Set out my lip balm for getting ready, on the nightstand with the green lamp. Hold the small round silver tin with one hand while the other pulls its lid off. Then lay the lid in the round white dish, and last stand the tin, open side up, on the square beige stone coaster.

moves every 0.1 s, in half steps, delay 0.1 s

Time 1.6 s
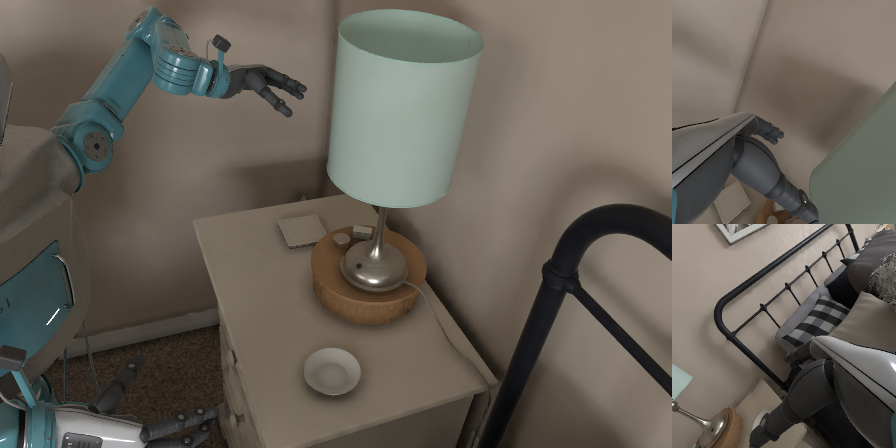C538 R462656362549524584583515447096t515488623i521606624m504606625e361680308 L489626505590540482485491402096t515512623i521394624m504394625e414619552

hold
R498492501 L498494501e494488500
R498476501e498480505 L496478501e482464498
R496458501499500498500e496464508 L494458502499500498500e475440496
R496450501e496456508 L496450501e475428494
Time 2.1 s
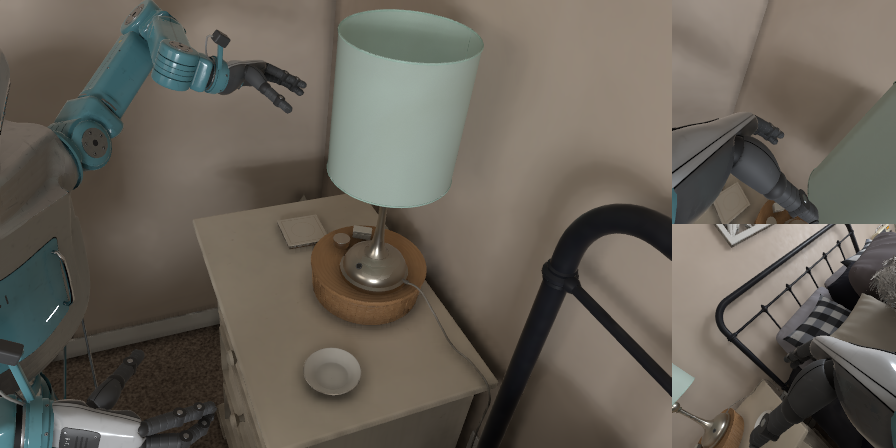C538 R461652362549524584583514447096t515488623i521606624m504606625e361678308 L489623505590540482485491402096t515512623i521394624m504394625e412615551

R500450500e499452509 L500448500e476426492
R502454499e499454509 L502452499e482430492
R504464499e495458508 L504464499e487436494
R502482499501500502500e492470507 L504482499501500502500e493450494
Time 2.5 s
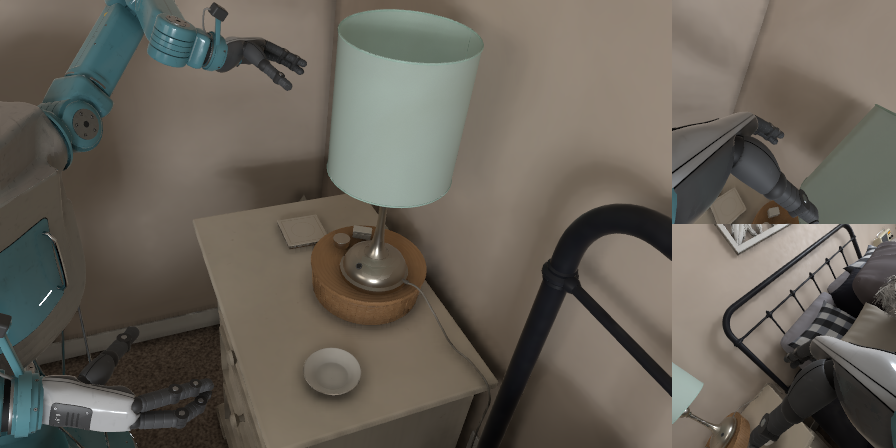C538 R461641362549524584583514447096t515488623i521606624m504606625e360666310 L489612505590540482485491402096t515512623i521394624m504394625e407597550

R502498499 L504496499e499474496
Le499494498
hold
hold
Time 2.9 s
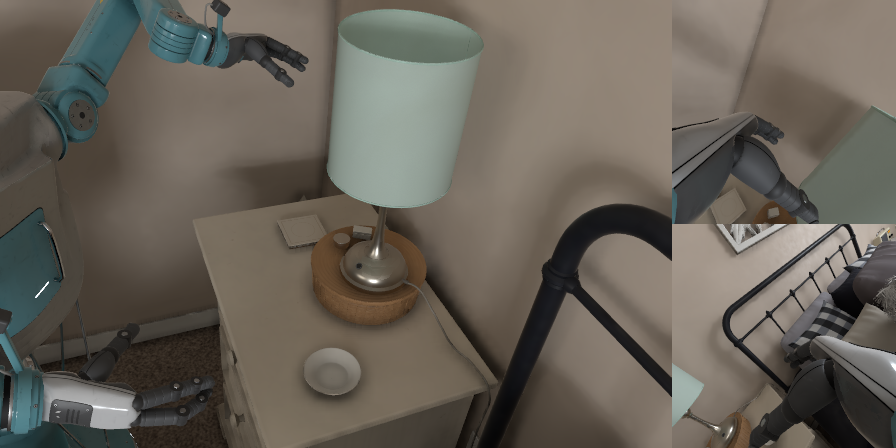C538 R462641362549524584583515447096t515488623i521606624m504606625e360665310 L489612505590541483485491402096t515512623i521394624m504394625e407594549

hold
hold
R502500499 Li499500500m500508500
Li497500500m500530494
Li495500500m501553474
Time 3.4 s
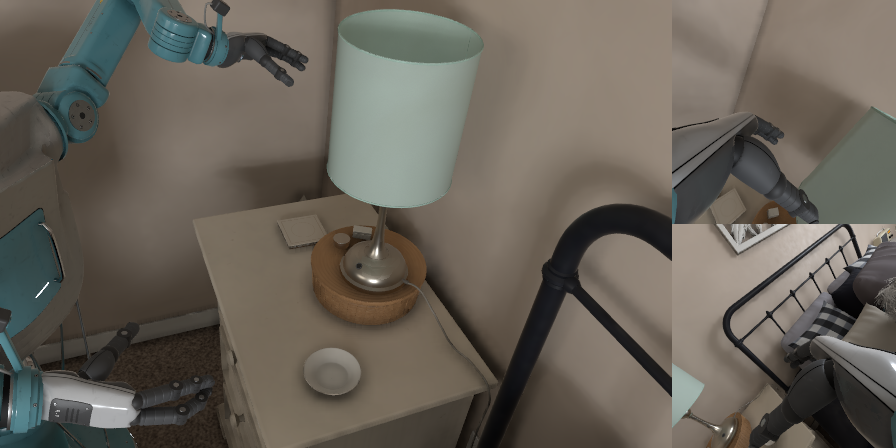C538 R462641362549524584583515447096t515488623i521606624m504606625e360665310 L489611505590541483485491402096t515512623i521394624m504398625e407594549

Li495500500m502553453
Lm502533456
Lm501511473
hold
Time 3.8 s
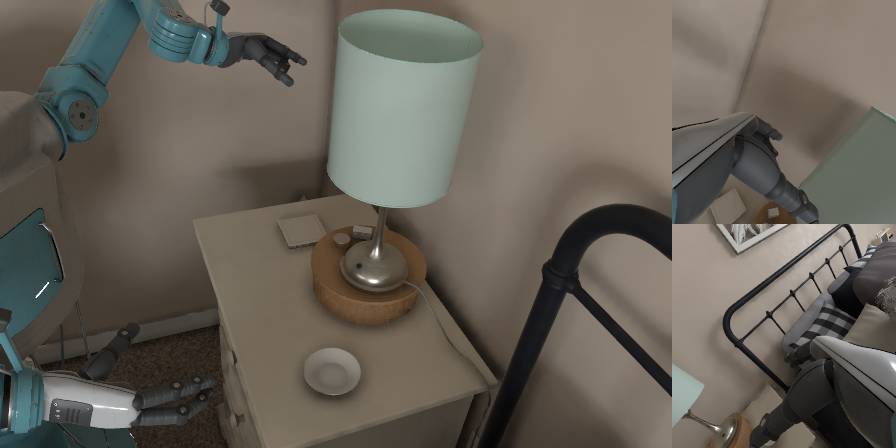C538 R462641362549524584583515447096t515488623i521606624m504606625e360665310 L489611505590540483485491402072t515512623i516395624m506456580e407594549

Lm500500497
hold
hold
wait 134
R509516507503498497500 L499510515500506506500t500498501i500508502
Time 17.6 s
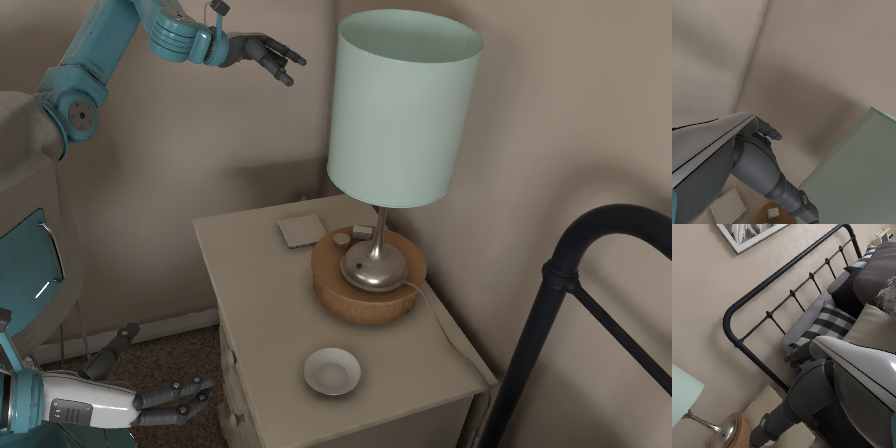C538 R462641362549524584583515447096t515488623i521606624m504606625e360665310 L489611505590540483485491402072t515512623i515395624m506456574e407594549

R520532514504494494500 L498520529500512513500t500493502i500513502
R529548521505492492500 L497534539502520518500t500488501i500516501
R532554524507492491500 L498544541504526522500t500488501i500512500e462572542
R534562528509492488500 L498554541503528520500t500490500i500503500e437548532
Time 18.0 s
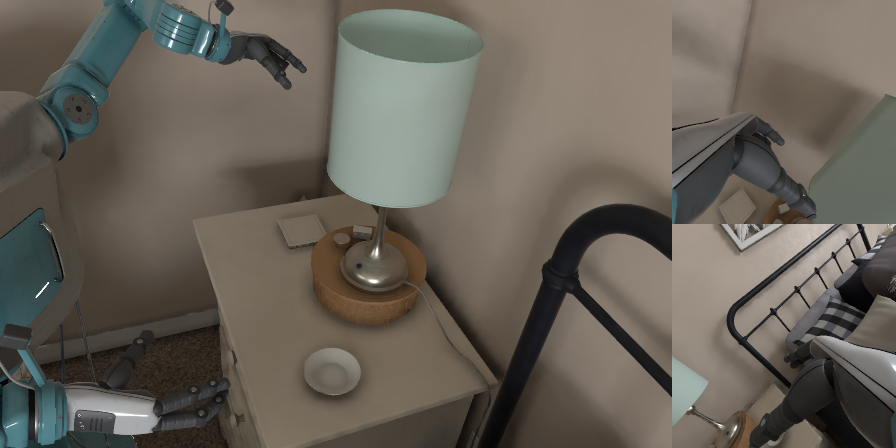C538 R467649366546518587587512452096t515488623i521606624m504606625e362671314 L488618511581551472473490404054t515503625i515411625m506456574e402608557

R537566531510494488500 L497562546502528516500i499502500
R538572535510496488500 L496578546497528510500t500496498i500501500
R539574537510500486500 L497590546495528504500t500503500i500505500
R536574540508502486500 L501600538493524498500t500493501i501512500m500500498
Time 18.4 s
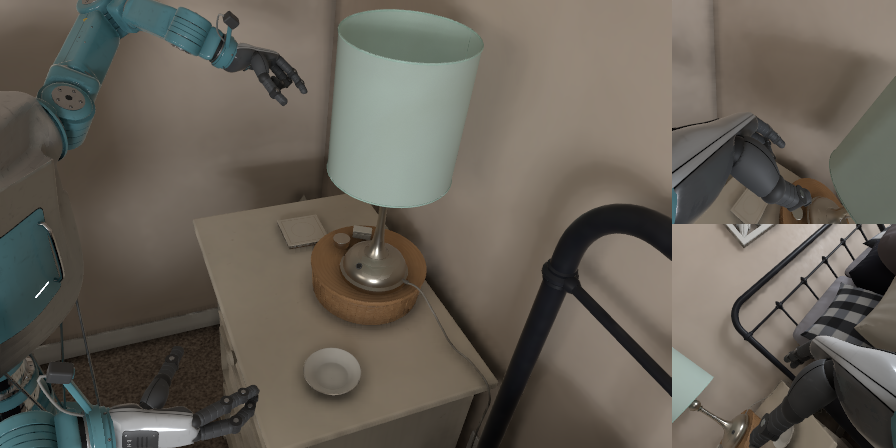C538 R475663374544507589589507455096t515488623i521606624m504606625e365680322 L488634520569556455454486412046t515496625i515413625m506456574e384613560

R534574541509506488500 L504606528494520496500t500499500i500501500m500501500
R535572543509508488500 L507610514497516497500t500489500i500506500m500500499
R534572545509510488500 L510610505499510498500t500500499i500493500m500500501
R532572546509514488500 L518608491501502504500i500495500
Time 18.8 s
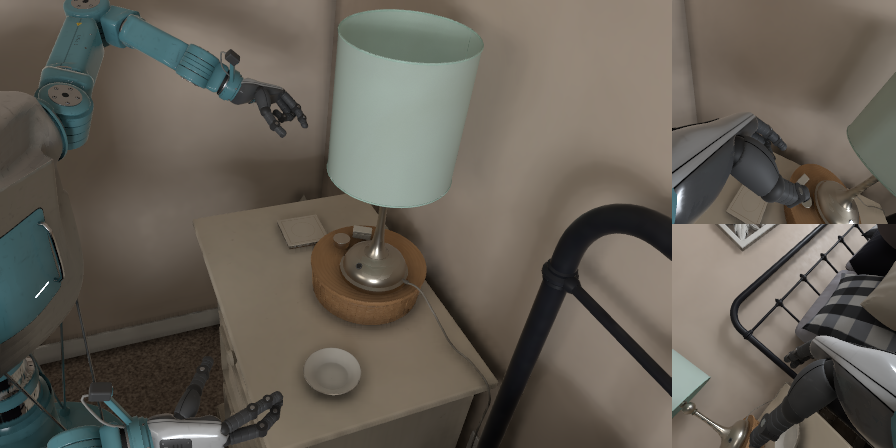C538 R482678383548498587587502452096t515488623i521606624m504606625e369689333 L489656523565553445444485419037t515490625i515419626m506456573e380619562

R532572546509516488500 L525606480505496509500
R530572548507518491500 L532602471512490515500
R527570552505520492500 L536598465518484519500
R524568553504522494500 L542594459522478526500
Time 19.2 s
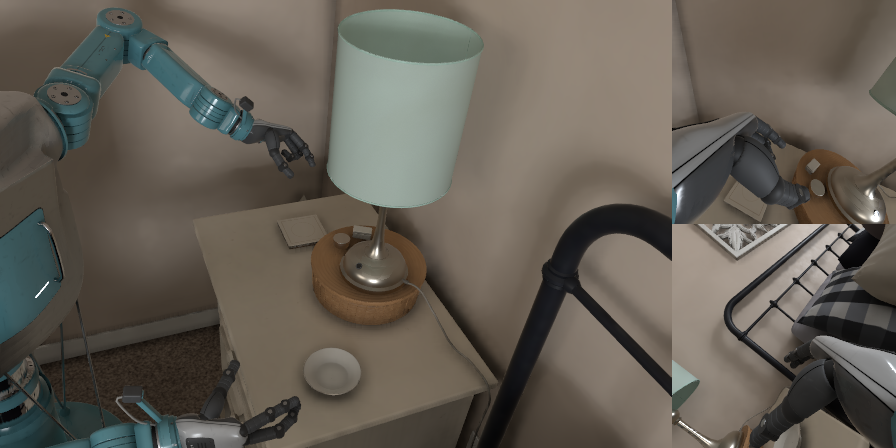C538 R488691391557490582582499443096t515488623i521606624m504606625e371695345 L494675519563561451448486416043t515493624i515413626m506456574e392625563

R522562549505524496500 L549588454526474531500
R517558547504522499500 L549578452530474536500
R514550544504520499500 L545562454531474538500
R512542538503518501500e518500560 L538540458526476535500e614544420
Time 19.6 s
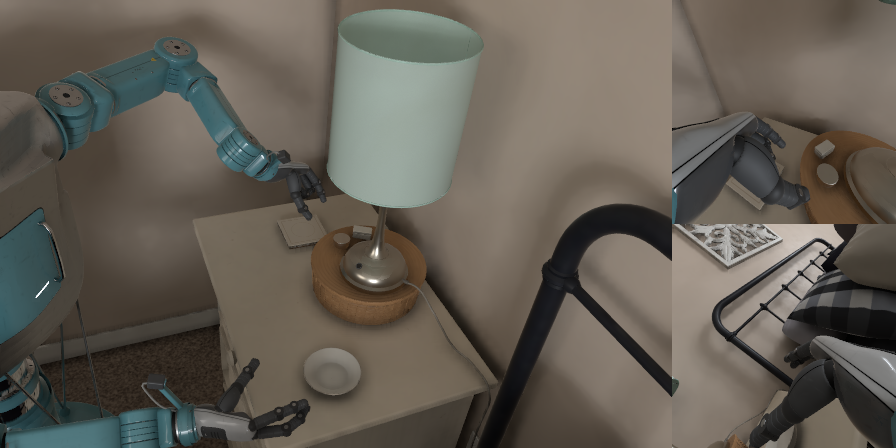C538 R492704402570485570571499429096t515488623i521606624m504606625e375701368 L505695510551583478469495405044t515493624i515413626m506456574e428639551

R510534533501518502500e517494547 L532524465522480530500e590526425
R507528525501514502500e516492537 L523510477517484524500
R505520519501510502500e513494529 L515504484512488517500
R504512511501506502500e508496516 L509502490507494508500
